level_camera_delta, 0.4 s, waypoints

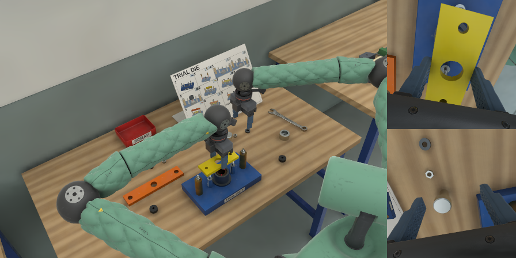R 140 1008 1129, 0 100 1, 57 1 -82, 78. L 27 989 892, 0 100 0, 57 0 -82, 56. Base. Camera 1147, -4 68 73, 100 7 0

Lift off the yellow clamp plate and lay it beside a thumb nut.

R433468354500500500501 L380484388500500500490 B500500500
